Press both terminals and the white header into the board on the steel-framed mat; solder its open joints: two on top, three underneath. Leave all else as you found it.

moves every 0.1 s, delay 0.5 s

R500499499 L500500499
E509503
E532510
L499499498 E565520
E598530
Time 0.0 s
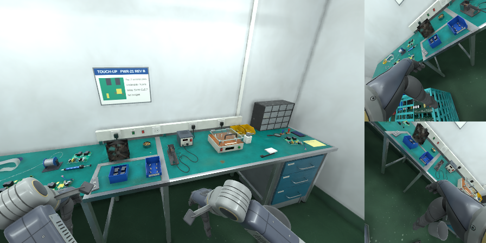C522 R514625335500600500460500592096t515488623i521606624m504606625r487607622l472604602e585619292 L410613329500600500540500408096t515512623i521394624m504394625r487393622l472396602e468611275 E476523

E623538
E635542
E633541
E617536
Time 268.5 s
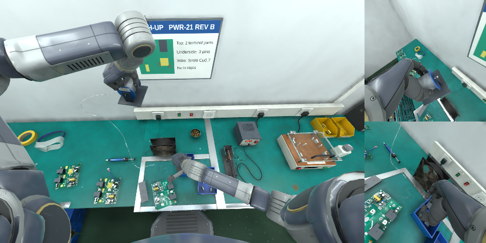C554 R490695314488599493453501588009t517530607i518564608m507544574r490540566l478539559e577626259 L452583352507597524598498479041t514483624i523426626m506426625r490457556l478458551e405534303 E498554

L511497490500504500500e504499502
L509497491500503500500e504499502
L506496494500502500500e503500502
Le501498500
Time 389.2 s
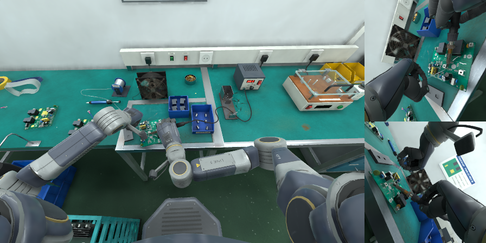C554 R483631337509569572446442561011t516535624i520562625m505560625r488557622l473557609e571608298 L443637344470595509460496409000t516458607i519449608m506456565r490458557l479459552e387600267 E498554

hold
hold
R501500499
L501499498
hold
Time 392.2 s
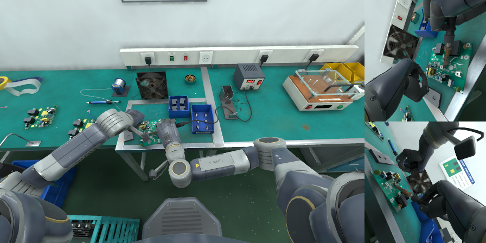C554 R483631337509569572446442561012t516534624i520562624m505560625r488557622l473557609e570609298 L444639344469595509460496409000t516458607i519449608m506456565r490458557l479459552e388601267 E498554

hold
R501498499 L501500498
hold
hold
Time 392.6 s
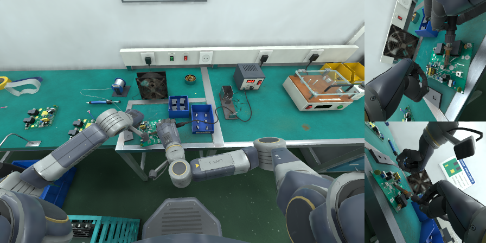C554 R483631337509569572446442561012t516534624i520562624m505560625r488557622l473557609e570609298 L444639344469595509460496409000t516458607i519449608m506456565r490458557l479459552e388601267 E498554

hold
R500500499
hold
hold
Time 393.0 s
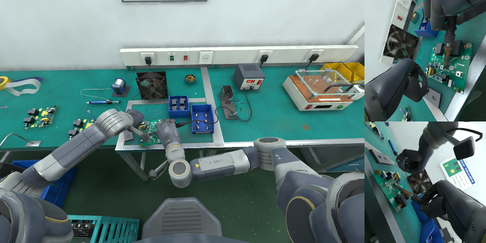C554 R483631337509569572446442561012t516534624i520562624m505560625r488557622l473557609e570609298 L444639344470595509459496409000t516458607i519449608m506456565r490458557l479459552e388601267 E498554

hold
L499496501
R501499500 L496493501
L496492500e496493503
L498494500
L499496500
hold
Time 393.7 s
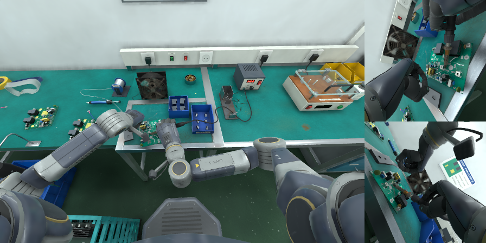C554 R483631337509569572446442561012t516534624i520562624m505560625r488557622l473557609e570609298 L444639344470595509460496409000t516458607i519449608m506456565r490458557l479459552e388601267 E498554

R502497499
R503495498
R504494498
R506494499
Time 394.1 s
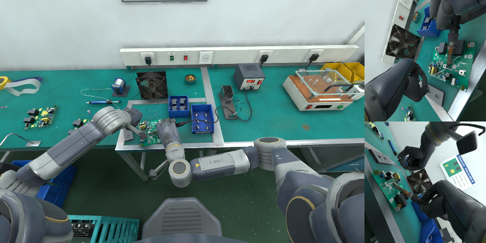C554 R483631337509569572446442561012t516534624i520562624m505560625r488557622l473557609e570609298 L442637345469595509460496409000t516458607i519449608m506456565r490458557l479459552e387599267 E498554

hold
R502498499
hold
hold
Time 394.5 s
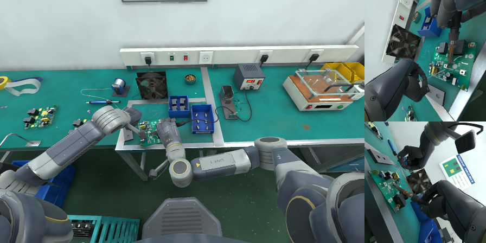C554 R483630337509569572446442561012t516534624i520562624m505560625r488557622l473557609e571608298 L442636345469595509460496409000t516458607i519449608m506456565r490458557l479459552e387599267 E498554

hold
hold
hold
R501493499500499500500 L502495495500499500500
R501487499500498500500 L503492490500498500500
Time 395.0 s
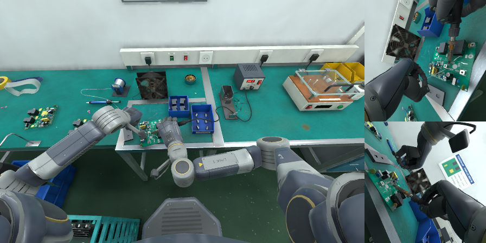C554 R485629337509569572446442561012t516534624i520562624m505560625r488557622l473557609e572608298 L442636345470595509460496409000t516458607i519449608m506456565r490458557l479459552e387599267 E498554

R501489498501497500500 L504493486500496500500
R501495496501495499500 L506497483500495500500
R501498495500494499500e509490505 L506500483500494501500
R502499496500494499500 L505503485500495501500
R501500496500494499500 L503506490
R502500496500494499500 L501507495500499500500
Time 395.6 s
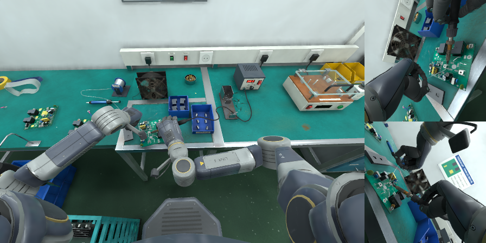C554 R485626337508569572445442561012t516534624i520562624m505560625r488557622l473557609e573607299 L443635343469595509461496408000t516458607i519449608m506456565r490458557l479459552e387599267 E498554

R501500496500494499500 L501504497
R501501496500495499500 L501501499
R501505497500497499500
R501508498500498499500
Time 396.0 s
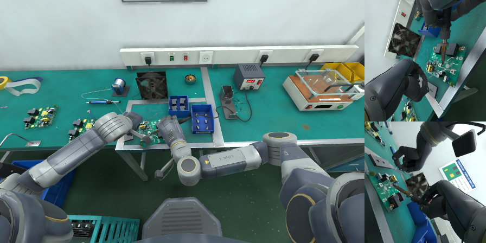C554 R485625335502568573439443555012t516534624i520562624m505560625r488557622l473557609e578603300 L445635335468595507468496405000t516458607i519449608m506456565r490458557l479459552e388602265 E498554

hold
R500501499
hold
hold
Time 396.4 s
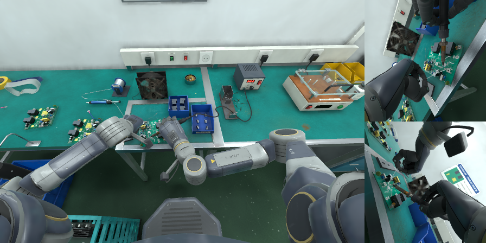C554 R485626334497568573434444550012t516534624i520562624m505560625r488557622l473557609e581600301 L445637335468595506469496405000t516458607i519449608m506456565r490458557l479459552e389603264 E498554

hold
hold
hold
R501501500 L499501500
R502503500 L498503501
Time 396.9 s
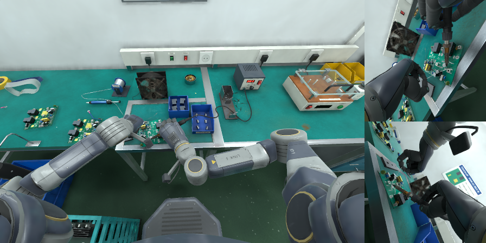C554 R485628334497568573433444549012t516534624i520562624m505560625r488557622l473557609e581600301 L445637335468595506469496405000t516458607i519449608m506456565r490458557l479459552e389603264 E498554

L497504501
L497503501
hold
L500500500
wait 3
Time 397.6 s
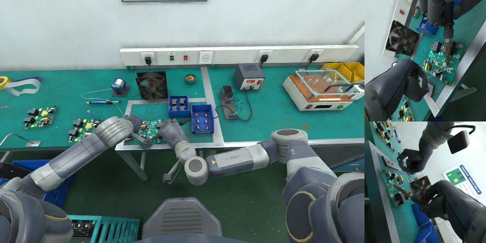C554 R485629334497568573433444549012t516534624i520562624m505560625r488557622l473557609e582600300 L444638336468595506469496405000t516458607i519449608m506456565r490458557l479459552e388603263 E498554

R500499502500498500500 L500499498500498500500
R500499504500496500500 L499499497500495500500
R501499504500495500500 L499499497500494500500
R501499504500495500500 L499499496500495500500
R501498504501495500500 L499499496500495500500
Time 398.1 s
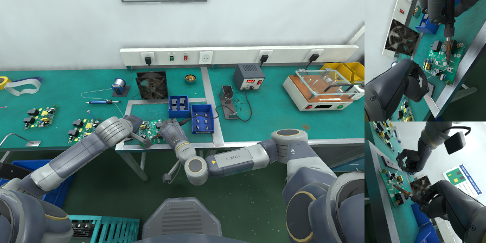C554 R485629334497568573433444549012t516534624i520562624m505560625r488557622l473557609e582600300 L444639336468595506469496405000t516458607i519449608m506456565r490458557l479459552e388603263 E498554

R501499503500495500500 L499499497500495500500
R501499501500497500500 L499499497500495500500
L499499497500495500500
R500499499
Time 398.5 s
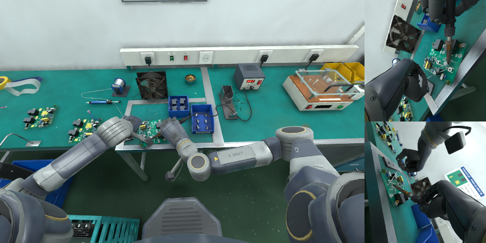C554 R485628336492569572430445545012t516534624i520562624m505560625r488557622l473557609e585596301 L443638335468595504476496403000t516458607i519449608m506456565r490458557l479459552e390604263 E498554

hold
hold
hold
hold
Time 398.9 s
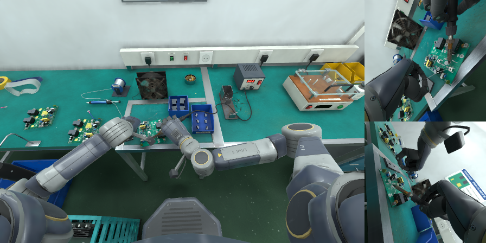C554 R485628337489568572428444541012t516534624i520562624m505560625r488557622l473557609e587594301 L442638334468595501484496401000t516458607i519449608m506456565r490458557l479459552e391606263 E498554

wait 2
L502498500500502501500e497495504
L503497501500505502500
L503496502500507502500
L503496502500507501500
L503496502501507501500
L503497502501507502500
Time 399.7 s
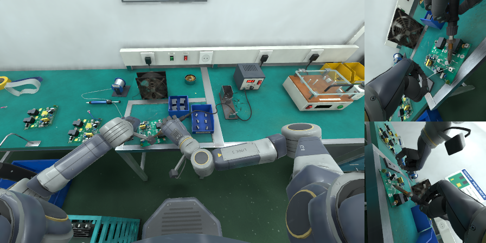C554 R485628337489568572428444541012t516534624i520562624m505560625r488557622l473557609e587594301 L442638334468595501484496401000t516458607i519449608m506456565r490458557l479459552e391606264 E498554

L503496502500507502500
L503496502500507501500
L503497502500507501500
L503497502501507502500
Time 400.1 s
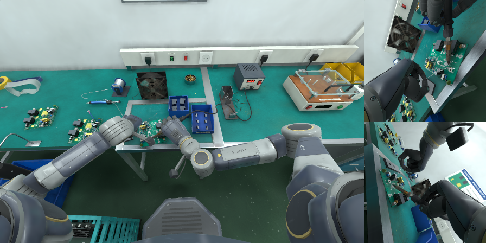C554 R485628337489568572428444541012t516534624i520562624m505560625r488557622l473557609e587594301 L444637335466594504474495403000t516458607i519449608m506456565r490458557l479459552e389603265 E498554

L503497501501507502500
L503497501501507502500
L503497502500506502500
L504498502500506501500
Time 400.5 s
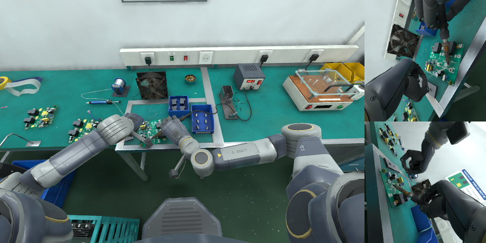C554 R485628337489568572428444541012t516534624i520562624m505560625r488557622l473557609e587594301 L445636337464593509463495407000t516458607i519449608m506456565r490458557l479459552e388601267 E498554

L503498501501507501500
L502499501501507502500
L503499501501507502500
L504499501501507502500
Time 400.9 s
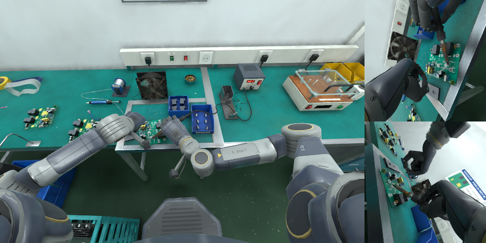C554 R485628337489568572428444541012t516534624i520562624m505560625r488557622l473557609e587594301 L446634338463592514454494411000t516458607i519449608m506456565r490458557l479459552e387598268 E498554

L503498501501507501500
L503498501501507501500
L503499501501507502500
L503499502501507502500
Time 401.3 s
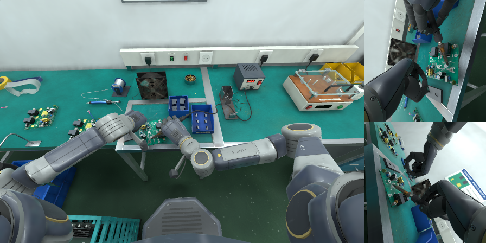C554 R485628337489568572428444541012t516534624i520562624m505560625r488557622l473557609e587594301 L447634339462591519445494417000t516458607i519449608m506456565r490458557l479459552e385596268 E498554

L503499502500506501500e497492504
L503499501500505501500
Rt495527488i501492499r500495498
hold
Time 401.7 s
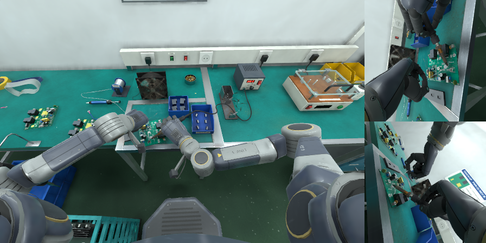C554 R485628337489568572428444541012t516534624i520562624m505560625r488557622l473557609e587594301 L448634340462589524437494423000t516458607i519449608m506456565r490458557l479459552e384594268 E498554

hold
hold
L500499499
hold
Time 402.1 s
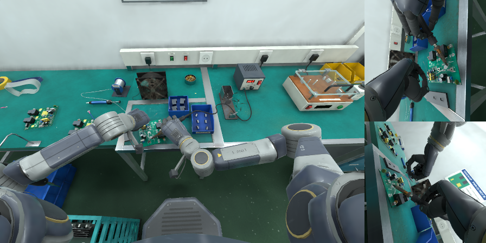C554 R485628337489568572428444541012t516534624i521562625m505560625r488557622l473557609e587594301 L449634341462589527431493428000t516458607i519449608m506456565r490458557l479459552e383592269 E498554

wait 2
R501499498500501502500 L499501501
R501498498500501503500 L498504503
R501499497499501503500 L498506503
R502501497499502504500 L499506502
R502501497e500502499 L500506500
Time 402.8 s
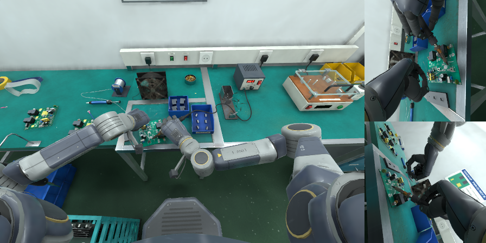C554 R485628337489568572428444541012t516534624i521562625m505559625r488557622l473557609e587594301 L449633341462589527431493428000t516458607i519449608m506456565r490458557l479459552e383592269 E498554

L500505499
L500503499
hold
hold
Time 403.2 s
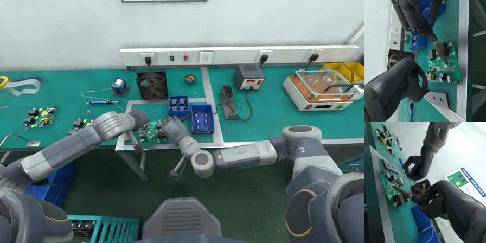C554 R485629336487568572432441544012t516534624i521562625m505559625r488557622l473557609e588596299 L448636343462589527431493428000t516458607i519449608m506456565r490458557l479459552e383593269 E498554

hold
hold
hold
hold
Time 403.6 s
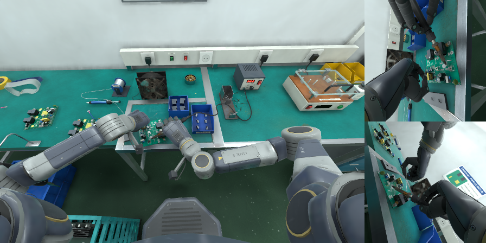C554 R485629336487568572433441544012t516534624i521562625m505559625r488557622l473557609e587596300 L448637342462589527431493428000t516458607i519449608m506456565r490458557l479459552e384593268 E498554

R506492500
R513484500
R520479500
R526476500
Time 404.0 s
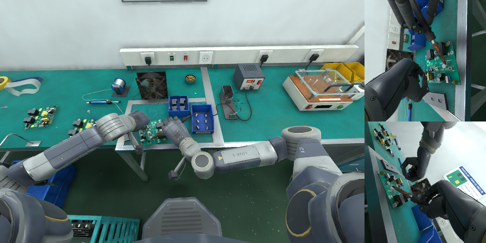C554 R485629336487568572432441544012t516534624i521562625m505559625r488557622l473557609e587596300 L448637342462589527431493428000t516458607i519449608m506456565r490458557l479459552e384593268 E498554

R534473501499501501500e534469487
R540472503498503503500e537465480
R536479505496507506500
R527488507494511509500
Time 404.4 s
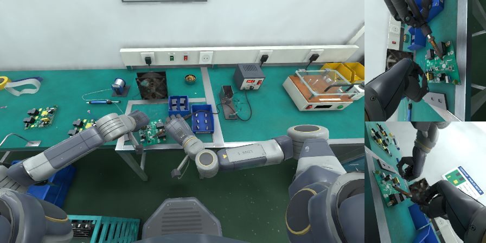C554 R490623336487568572432441544012t516534624i521562625m505559625r488557622l473557609e593591299 L448637342462589527431493428000t516458607i519449608m506456565r490458557l479459552e384593268 E498554

R519494509493512511500
R516498510493513511500
R515500509492513511500
R515500508492513511500
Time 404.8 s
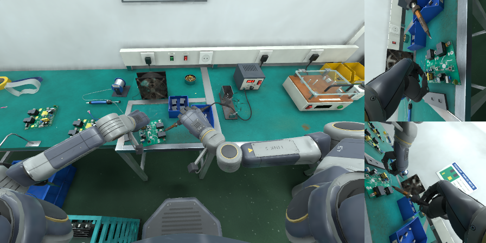C554 R506613338487570570438439549012t516534624i521562625m505559625r488557622l473557609e607579291 L448637343462589527431493428000t516458607i519449608m506456565r490458557l479459552e383594268 E498554

R515499509493513511500e500511492
R515499509493513511500e500510493
R515499508493513511500e499510493
R514499508493512511500e499510493
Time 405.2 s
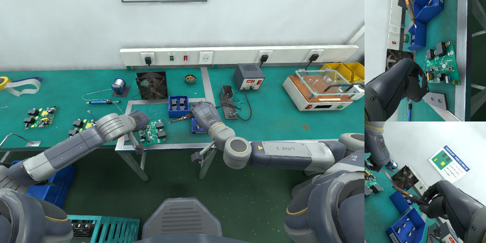C554 R513611341488575565457437564012t516534624i521562625m505559625r488557622l473557609e609583285 L448637343462589527431493428000t516458607i519449608m506456565r490458557l479459552e383593268 E498554

R514500508493512511500e498510494
R515500508492513511500e497511495
R516500509492513511500e497510495
R515500509493513511500e497509496
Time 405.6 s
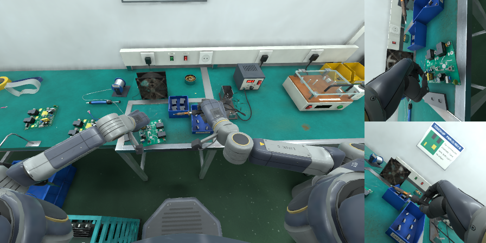C554 R520612346486580558485441579012t516534624i521562625m505559625r488557622l473557609e609589280 L448637343462589527431493428000t516458607i519449608m506456565r490458557l479459552e383593268 E498554

R515499508493513511500e497508498
R515499508493512512500t496528488i500492497
R515500508493512511500
R515500508492513511500
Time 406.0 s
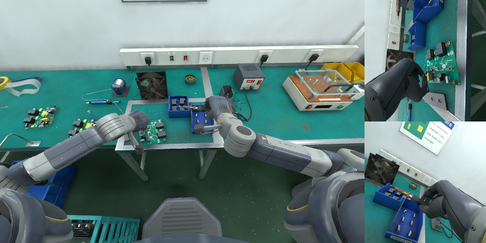C554 R526612350482584551510450586012t515534624i521562625m505559625r488557622l473557609e608593277 L448637343462589527431493428000t516458607i519449608m506456565r490458557l479459552e383593268 E498554

R515500508492513511500
R515499509493513511500
R515499508493512511500e496503503
R515500508493512511500e497501503
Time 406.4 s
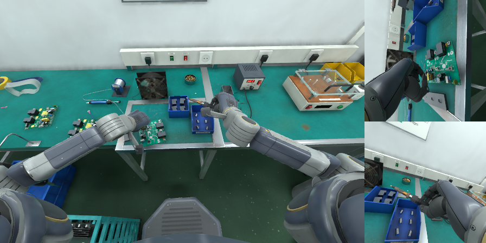C554 R533612353476585546534463586012t515534624i521561625m505559625r488557622l473557609e607597276 L448637343462589527431493428000t516458607i519449608m506456565r490458557l479459552e383593268 E498554

R515500508493513511500e496502504
R515500508492513511500
R516500508492512511500
R516500508493512511500
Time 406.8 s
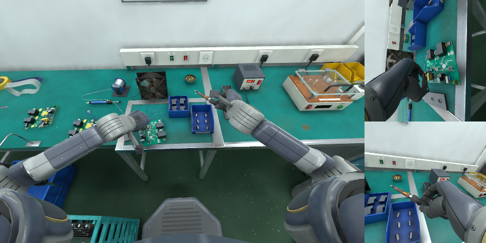C554 R539612357469586541555481581012t515534624i521561625m505559625r488557622l473557609e604600276 L448637343462589527431493428000t516458607i519449608m506456565r490458557l479459552e383593268 E498554

R515500508493513511500
R515500508492513511500
R515500508492512511500
R515500508493512511500e499497506
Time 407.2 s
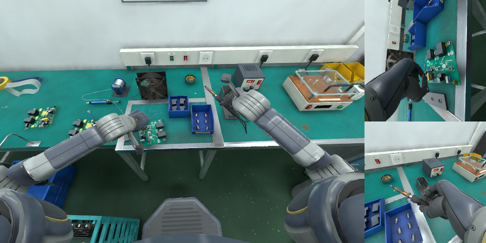C554 R546613361462585537571501570012t515534624i521561625m505559625r488557622l473557609e602601278 L448637343462589527431493428000t516458607i519449608m506456565r490458557l479459552e383594268 E498554

R516500508493513511500t497529488i500494498
R515499508493513511500
R515500507492512511500
R515501507492512511500
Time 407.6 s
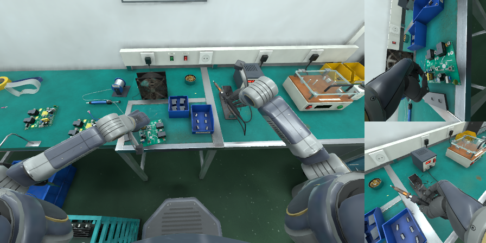C554 R552613365454582536581522554012t515534624i521561625m505559625r488557622l473557609e600602280 L448637342462589527431493428000t516458607i519449608m506456565r490458557l479459552e383594268 E498554

R514501507493512511500
R512503507494511509500
R509510509496507506500
R505518511498504504500e497502502
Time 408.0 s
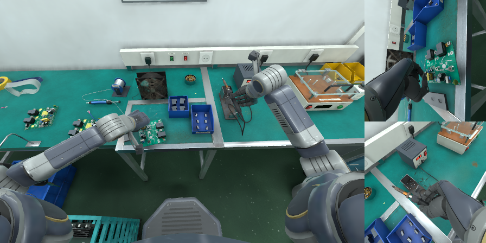C554 R557613368448578536584539537012t515534624i521562625m505559625r488557622l473557609e599601282 L448637342462589527431493428000t516458607i519449608m506456565r490458557l479459552e383594268 E498554

R502521510e497503501
R500520508500501500500
R500516505
R500511502
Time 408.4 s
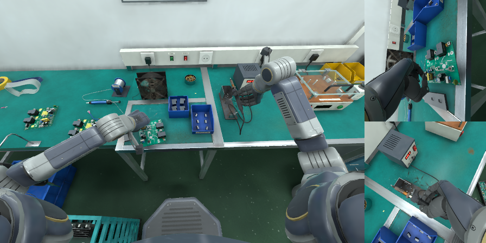C554 R563616373443573538582555517012t515534624i521562625m505559625r488557622l473557609e598601285 L448637342462589527431493428000t516458607i519449608m506456565r490458557l479459552e383594268 E498554

R500505500
hold
R500500499
hold
